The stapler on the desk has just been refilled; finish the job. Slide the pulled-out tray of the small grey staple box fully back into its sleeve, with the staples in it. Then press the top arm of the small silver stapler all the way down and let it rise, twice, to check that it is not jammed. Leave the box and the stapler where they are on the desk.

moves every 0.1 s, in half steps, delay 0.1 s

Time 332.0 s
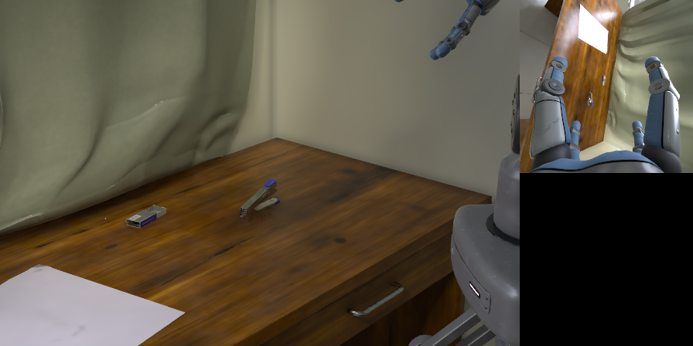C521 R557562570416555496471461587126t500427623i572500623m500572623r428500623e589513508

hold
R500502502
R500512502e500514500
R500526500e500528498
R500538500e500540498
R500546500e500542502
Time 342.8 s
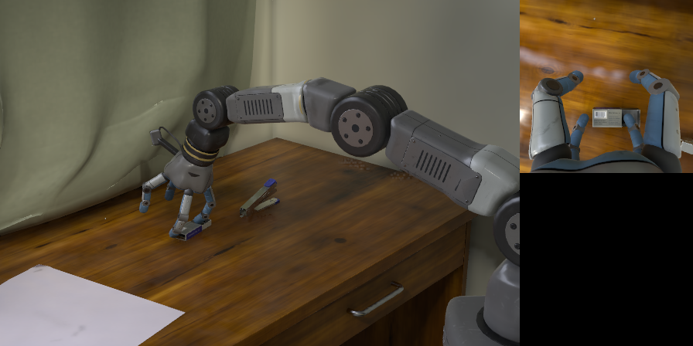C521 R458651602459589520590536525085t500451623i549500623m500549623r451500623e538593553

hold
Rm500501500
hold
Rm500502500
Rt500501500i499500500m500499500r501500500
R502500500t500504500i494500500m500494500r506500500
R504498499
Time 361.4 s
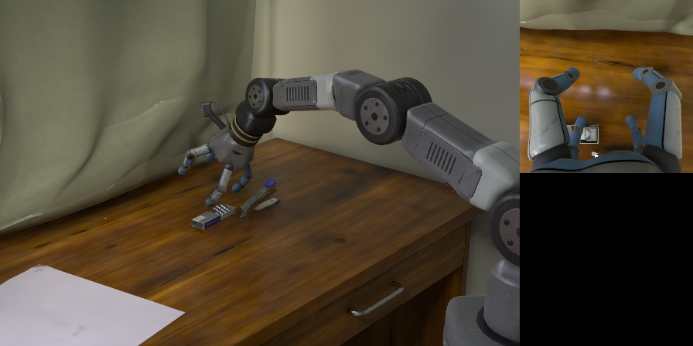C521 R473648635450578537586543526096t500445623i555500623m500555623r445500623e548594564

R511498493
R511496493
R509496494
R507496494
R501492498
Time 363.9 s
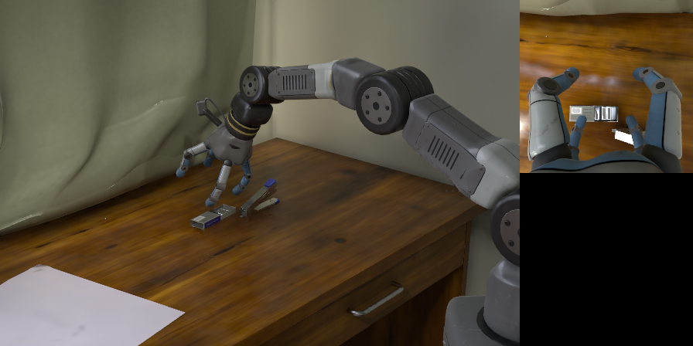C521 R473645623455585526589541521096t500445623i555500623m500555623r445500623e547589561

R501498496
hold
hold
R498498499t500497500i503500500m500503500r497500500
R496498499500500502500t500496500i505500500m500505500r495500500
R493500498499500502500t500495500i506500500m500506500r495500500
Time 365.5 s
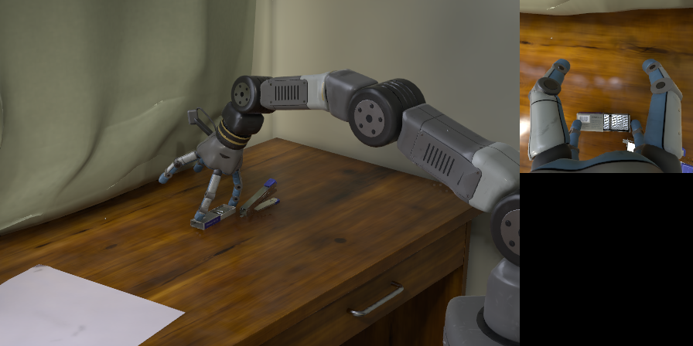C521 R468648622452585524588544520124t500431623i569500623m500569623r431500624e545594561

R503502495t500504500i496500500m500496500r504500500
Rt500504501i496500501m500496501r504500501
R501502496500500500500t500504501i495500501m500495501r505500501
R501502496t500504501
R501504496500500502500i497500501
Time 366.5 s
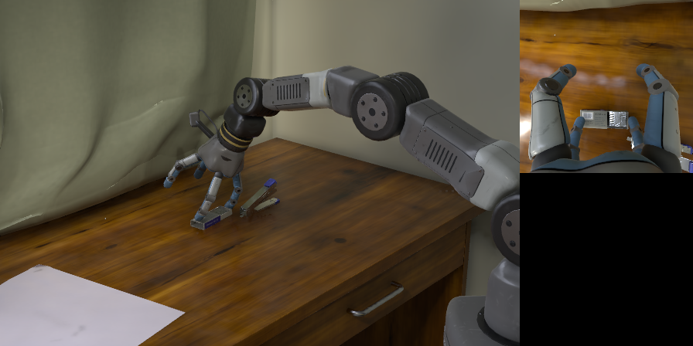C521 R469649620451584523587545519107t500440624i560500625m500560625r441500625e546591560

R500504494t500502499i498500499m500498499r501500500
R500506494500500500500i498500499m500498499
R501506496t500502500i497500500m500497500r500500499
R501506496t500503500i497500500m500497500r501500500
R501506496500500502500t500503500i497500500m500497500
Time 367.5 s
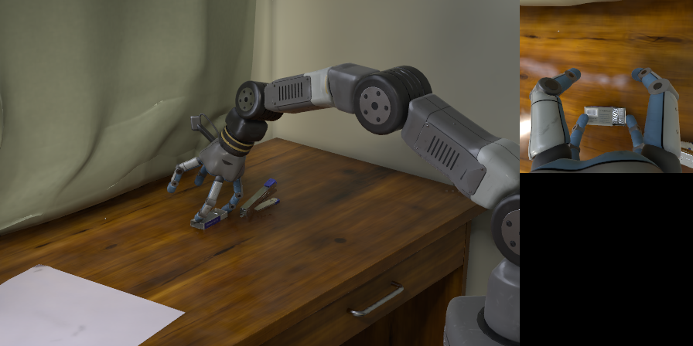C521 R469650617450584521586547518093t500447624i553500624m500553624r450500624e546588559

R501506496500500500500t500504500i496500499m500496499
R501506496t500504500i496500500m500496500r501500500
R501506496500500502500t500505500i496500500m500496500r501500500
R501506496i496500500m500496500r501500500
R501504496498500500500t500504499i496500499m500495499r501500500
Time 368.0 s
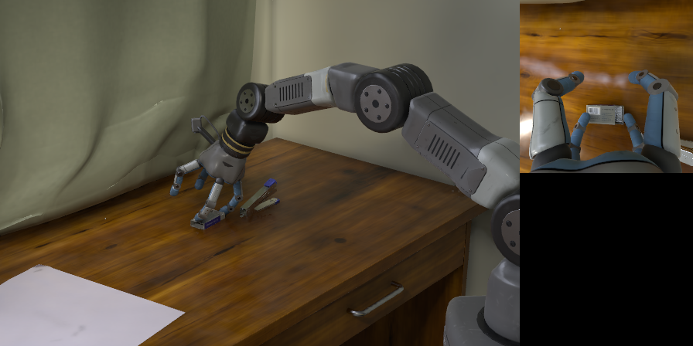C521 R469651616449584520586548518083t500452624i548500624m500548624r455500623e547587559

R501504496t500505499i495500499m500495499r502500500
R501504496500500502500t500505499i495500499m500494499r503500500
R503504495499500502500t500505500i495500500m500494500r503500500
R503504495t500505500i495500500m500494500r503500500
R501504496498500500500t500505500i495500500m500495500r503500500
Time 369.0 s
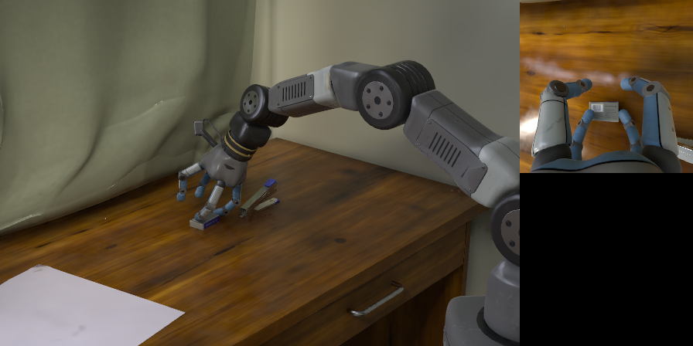C521 R469651614447583517585551516058t500465623i535500623m500536623r465500623e547586559

R500492502504500499500r496500500
R496494499504500499500t500495500i505500499m500506500r495500500
R495494497i504500500
R498494499501500498500t500495500i505500500m500506500r495500500
R498496499503500497500
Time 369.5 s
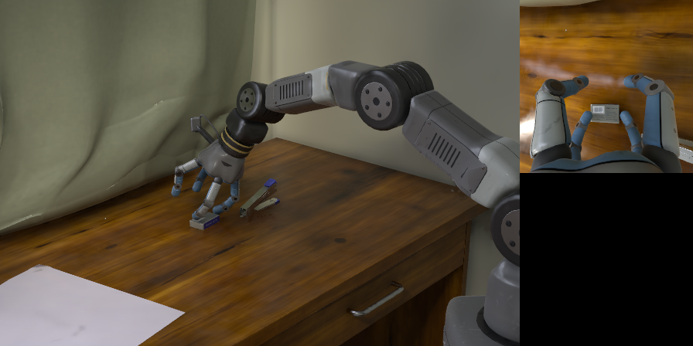C521 R468650614448583518585549517069t500458623i541500623m500541623r459500623e547586558

R495496497505500497500t500495500i505500500m500505500r494500500
R495496497505500497500i504500500r496500500
R495498497503500497500t500495500i506500500m500505500r495500500
R496500499503500497500i504500500
R498500499507500496500r497500500
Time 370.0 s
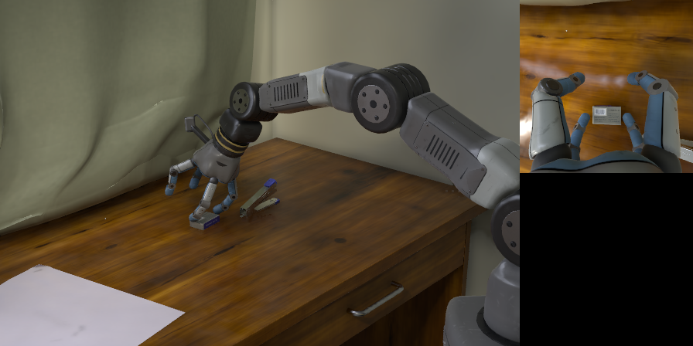C521 R466649614451584521587546519081t500453623i547500623m500547623r453500623e545587557

R499502496511500493500
R499502494512500491500
R499502496509500494500
hold
hold
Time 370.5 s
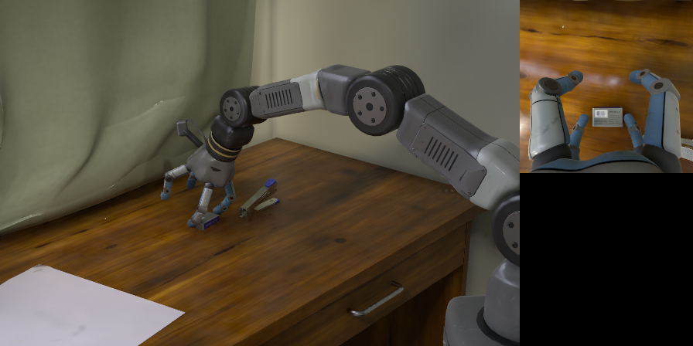C521 R466651613456585528589539522086t500450623i549500623m500549623r450500623e543587555

hold
R502498500502500500500t500504500i496500500m500495500r504500500
R502500500505500497500t500505500i494500500m500493500r506500500
R502502500t500502500i497500500m500497500r503500500
R504502499t500505500i494500500m500494500r506500500
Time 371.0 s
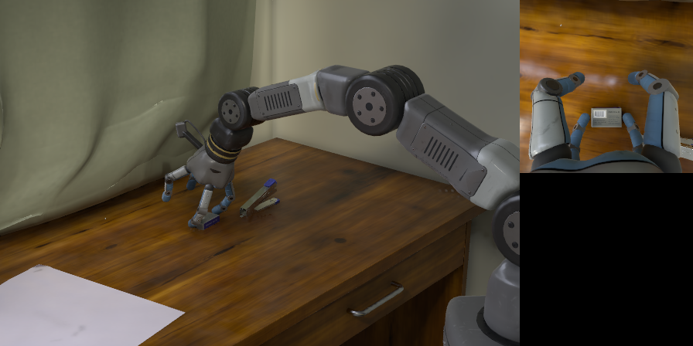C521 R466651613457585530590537523078t500454623i546500623m500545623r454500623e543587555

R506500499t500501500i498500500m500498500r502500500
Rt500504500i494500500m500494500r506500500
R503498497t500501500i499500500m500499500r502500500
R503498497t500504500i495500500m500495500r505500500
hold
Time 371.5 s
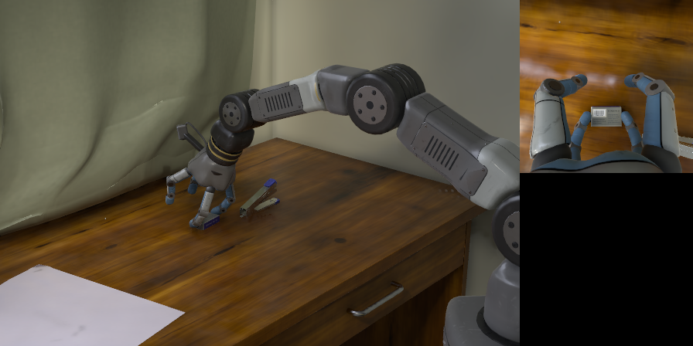C521 R466652613457585531590537523071t500457623i541500623m500542623r458500623e543586554

R502498500t500504500i495500500m500494500r506500500
R496498499501500504500t500501500i501500500m500499500r501500500
R488496501503500505500r501500500
R480496501506498507500
R473496500506498509500r502500500
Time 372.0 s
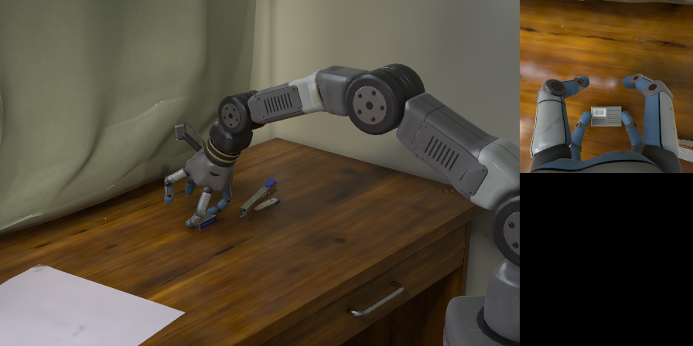C521 R464651613455583532589539524068t500460623i540500623m500541623r458500623e543587554

R471496501507498511500m500499500
R469496501507498513500
R465496500510498514500
R463496501510496514500r503500499
R463496501510496514500m500498500
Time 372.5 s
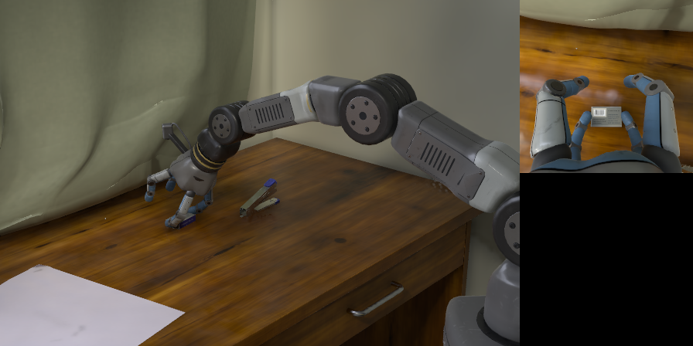C521 R455651613445575537584546529068t500460623i540500623m500541623r458500623e540590554

R463496501510498514500
R465496500507498513500r503500500
R465496500507498513500
R469496501507498513500m500497500
R473496500507498511500
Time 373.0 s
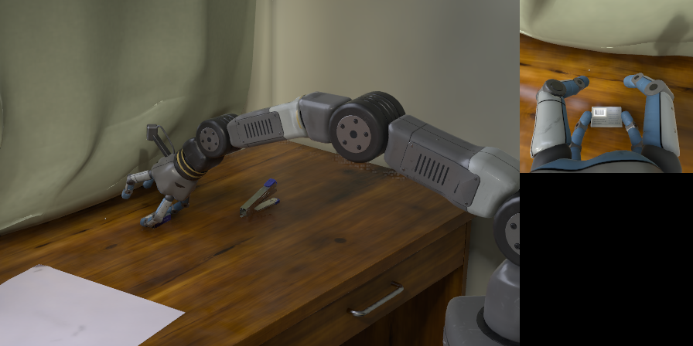C521 R445650613436565541577554535069t500460623i540500623m500542623r459500623e537597553

R480496501506498509500
R484496502504498507500t500497500i503500500m500499500r501500500
R492496500m500500499r499500500
R496494501t500495500i505500500m500503500r497500500
Rm500503500r496500500
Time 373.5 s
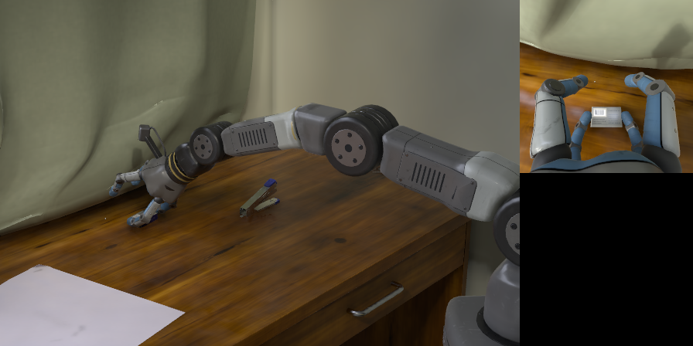C521 R440649614432560542573557538071t500458623i542500623m500542623r458500623e535602553

R500494502t500495500i505500500m500506500r494500500
R500490502
R500486500
R505476497
R511464493
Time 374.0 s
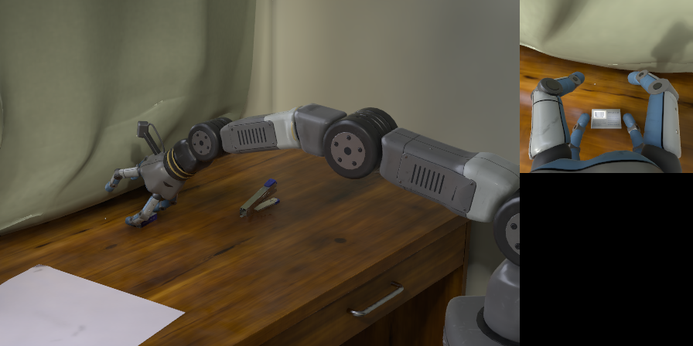C521 R439648614432560542573557538082t500452623i547500623m500548623r452500623e535603553

R520462489
R527466485
R525474485
R520484489
R511492493
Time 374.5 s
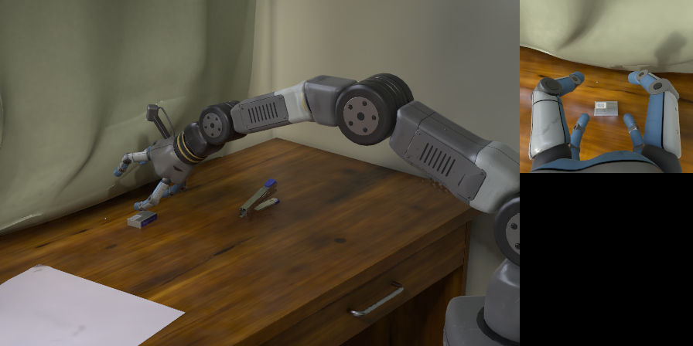C521 R445639611432560542573557538083t500452623i548500623m500548623r452500623e539589551

hold
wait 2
Rt500512503i496500502m500496502r504500502
Rt500530505i487500506m500488506r513500506
Rt500549499i476500507m500477508r524500507
Rt500558487i475500506m500475506r525500506
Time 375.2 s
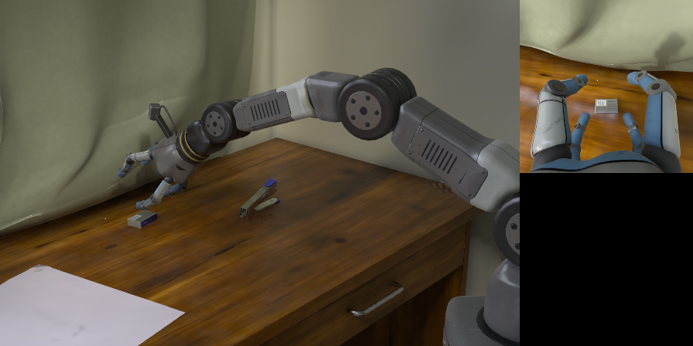C521 R445639610432560542573557538070t500463626i545500625m500546625r454500625e540587550

Rt500544484
Ri489500500m500488500r511500500
Rt500508494i492500499m500493499r508500499
Rt500501499i493500496m500492497r507500497
Rt500495503i493500487m500489487r507500487
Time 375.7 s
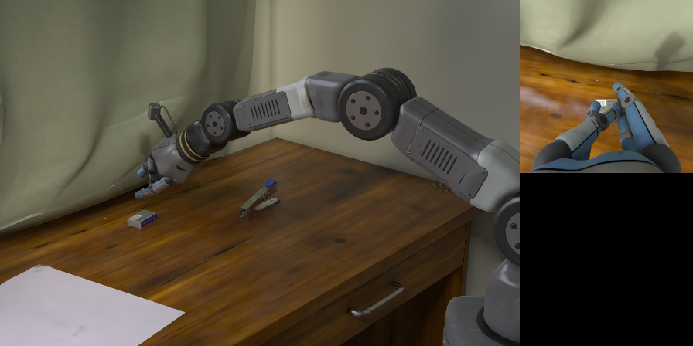C521 R445639610432560542573557538000t500518615i521500631m500524632r479500631e540587550

Rt500486508i497500472m500490471r504500472
Rt500485507i502500465m500497463r499500465
Rt500487507i507500473m500497469r493500472
Rt500488506i507500485m500498478r493500485
Rt500495502
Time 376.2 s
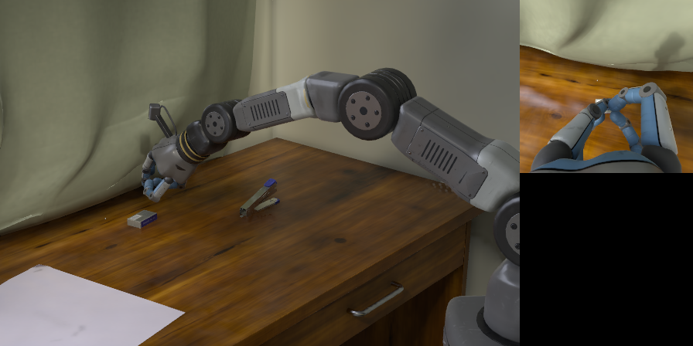C521 R445639610432560542573557538000t500505621i514500597m500516599r486500597e540587550

Ri503500498m500503497r497500498
R504496501m500502498
R522492505498504499500
R541488508495506495500
R563486513494510491500
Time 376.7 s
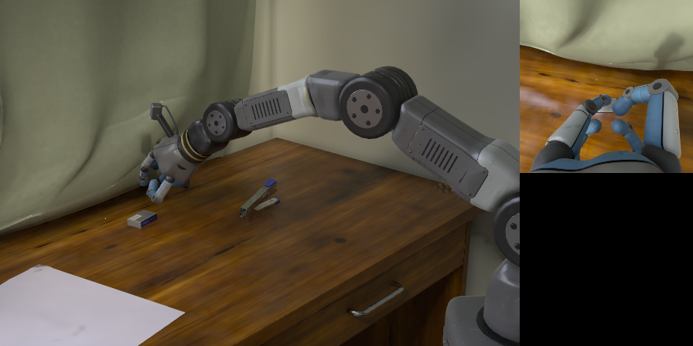C521 R447639611433561542574557537006t500500623i519500591m500519591r481500591e541586550

R579484519491514488500
R592484522488516486500
R600484522486516485500
R603486524486516485500
R603490524486518485500
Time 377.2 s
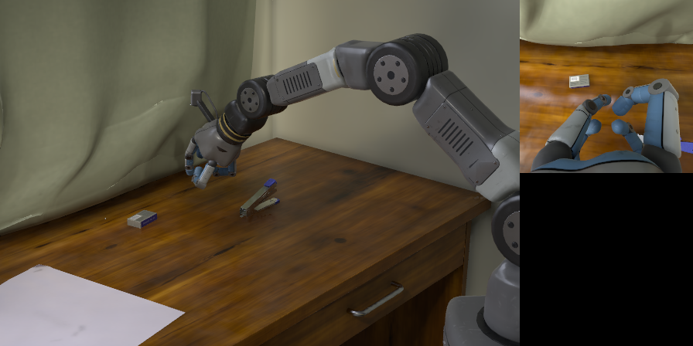C521 R469635616445571543583551522006t500500623i519500591m500520591r481500591e551573550

R603494524486518485500
R601496524488518484500
R590498521488514486500
R574500517491512488500
R553500514494510491500
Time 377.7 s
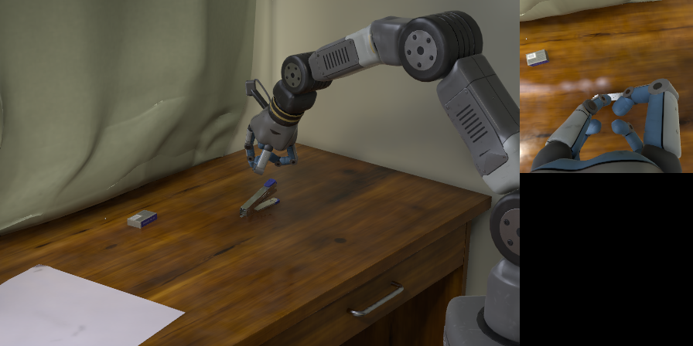C521 R496635623462583541591541503006t500500623i519500591m500520591r481500591e561566550

R535500508494506493500
R519500503
hold
hold
hold
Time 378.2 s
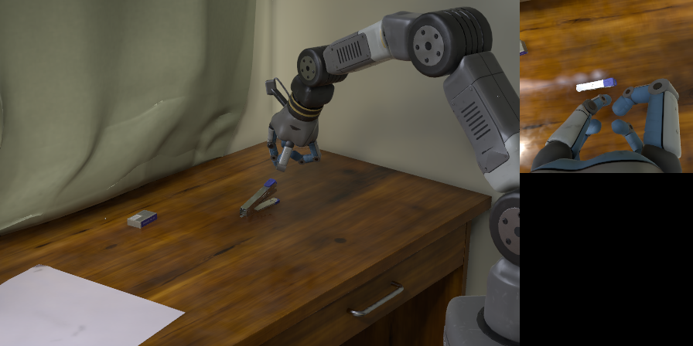C521 R505635625468586540593536497006t500500623i519500591m500520591r481500591e564565551

hold
hold
R500498500
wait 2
R495502505
R488506511
R483512516
R484518518
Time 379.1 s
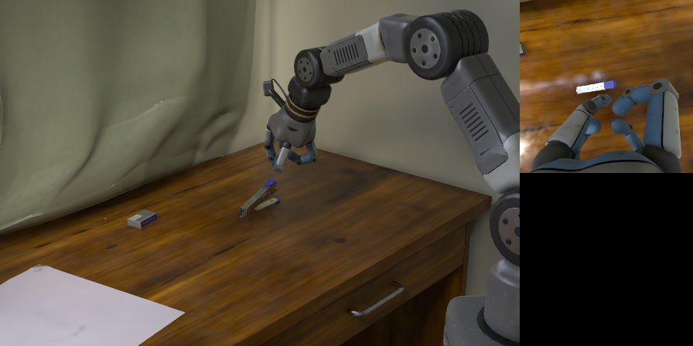C521 R503636626468586539593536497006t500500623i519500591m500520591r481500591e562567552

R485522516
R488524511502502501500
R494522508
R499516502500500500500
R503512503
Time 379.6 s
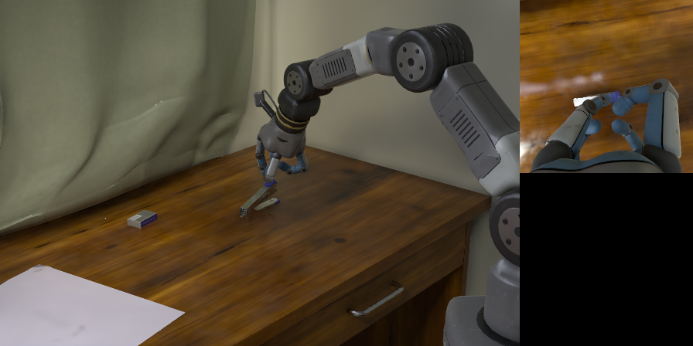C521 R499643630468586540593536496006t500500623i519500591m500520591r481500591e559572556

R506512507
R508514506
R508516506
R508518506
R507520504
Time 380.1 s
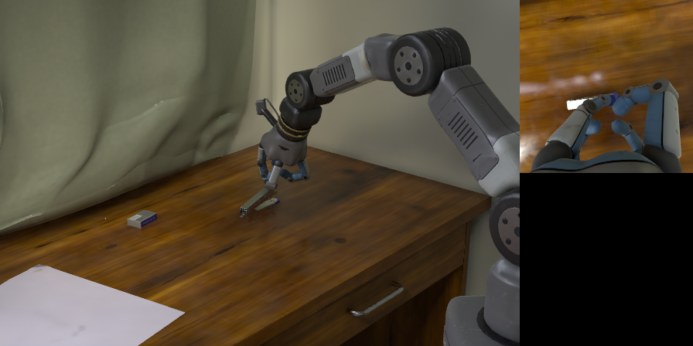C521 R500647631468586540593536496006t500500623i519500591m500520591r481500591e559574558

R505520505
R505518503
R505514503
R502512501
R502512501
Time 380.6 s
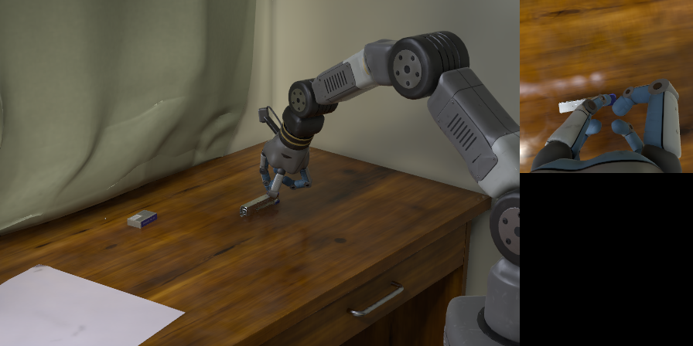C521 R501650632468586541593537497006t500500623i519500591m500520591r481500591e558575559

hold
hold
R502500500t500500499
R500490498
R497482497t500501499
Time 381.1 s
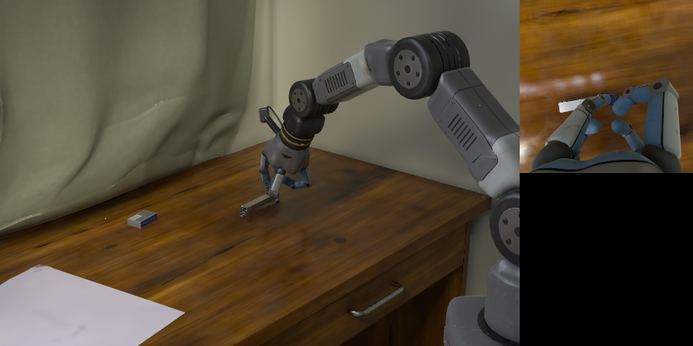C521 R502650632468586540593537496007t500499624i519500591m500520591r481500591e559575559

R497480495
R494478491
R494478491
R494480491t500501500
R494484493
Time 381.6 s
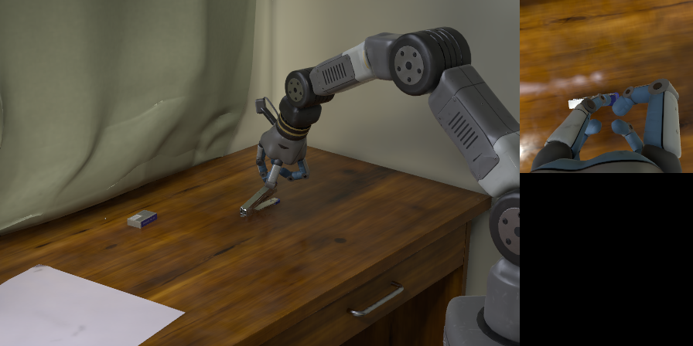C521 R500645631468586540593536496006t500500623i519500591m500520591r481500591e559573557

R497490497
R502496500
R507504504
R508512508
R508516508
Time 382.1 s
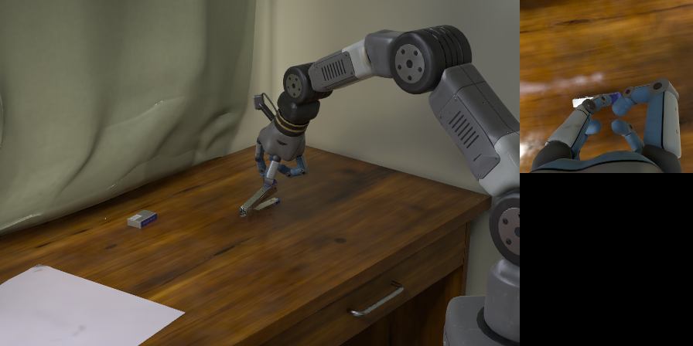C521 R500644630468586540593536496006t500501623i519500591m500520591r481500591e559573557

R508516508
R508518506t500499500
R508522506
R505520505
R505518503t500499501
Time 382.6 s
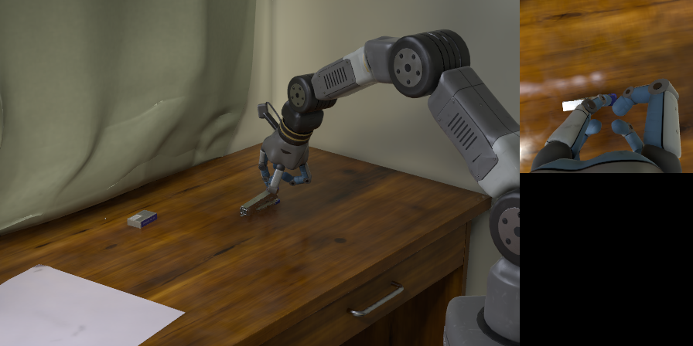C521 R501649632468586540593536496006t500500623i519500591m500520591r481500591e559575559

R504516501t500500501
R502512501
Rt500500501
hold
hold
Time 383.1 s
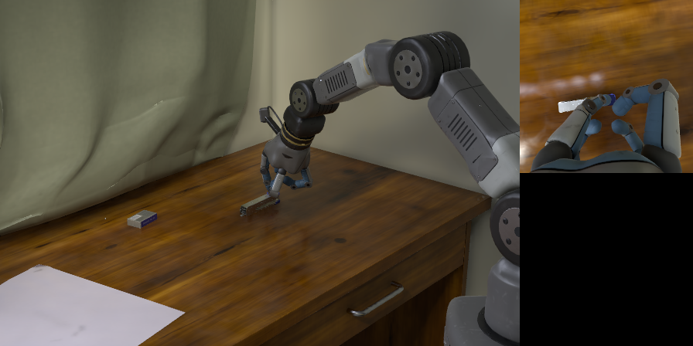C521 R502650633468585541593537497006t500500623i519500591m500520591r481500591e559576559

R500502500
R500490498
R497482497
R497480495
R494478491
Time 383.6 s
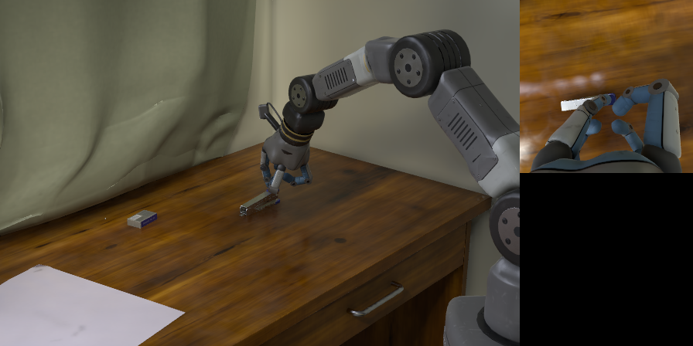C521 R501648632468586540593536496006t500500624i519500591m500520591r481500591e559575559

R494476491
R497470495
R501460496t500500499
R506446490
R513434484
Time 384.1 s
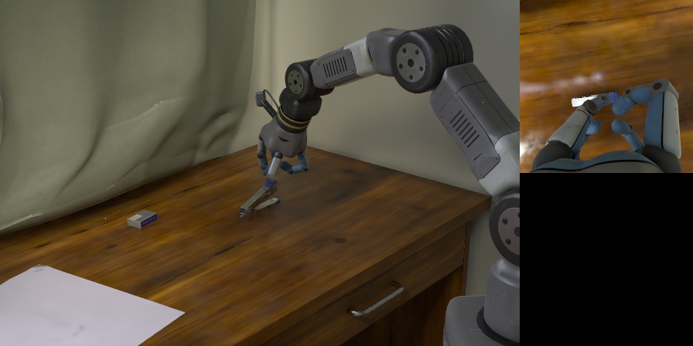C521 R500641631468586540593536496006t500500624i519500591m500520591r481500591e559572556

R522426474
R528422464
R530432462
R527448467
R522466474
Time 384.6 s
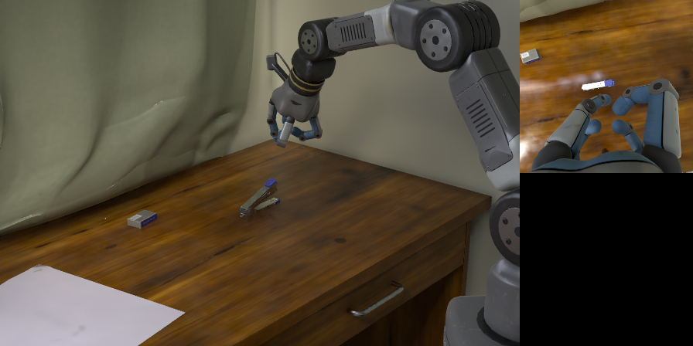C521 R506622623468586540593536496006t500500623i519500591m500520591r481500591e566562547

R516478482
R508488490
R503496497
hold
hold
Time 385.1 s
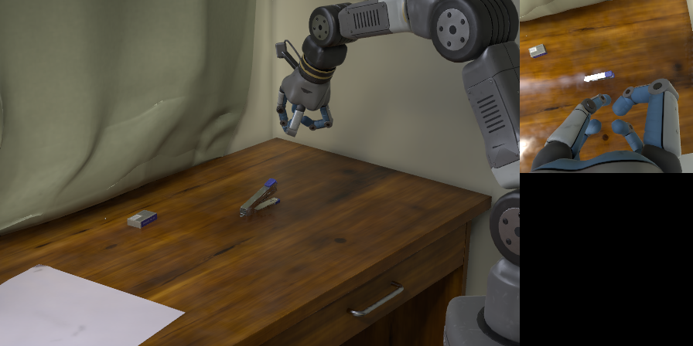C521 R509617619468586540593536496006t500500623i519500591m500520591r481500591e570558543

hold
hold
hold
hold
hold
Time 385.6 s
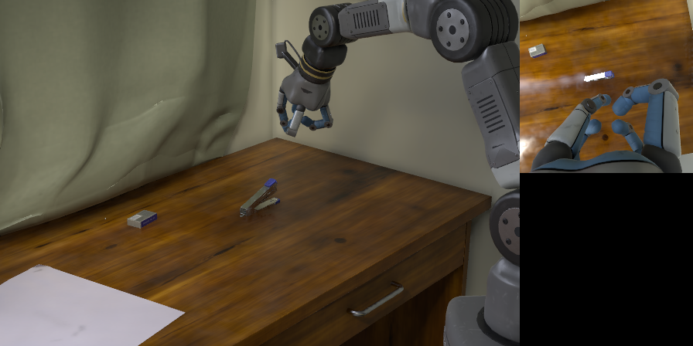C521 R509617619468586540593536496006t500500623i519500591m500520591r481500591e570558543

hold
hold
hold
hold
hold
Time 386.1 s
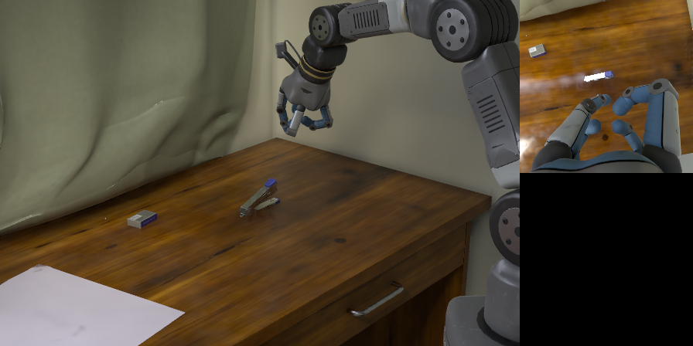C521 R509617619468586540593536496006t500500623i519500591m500520591r481500591e570558543

done
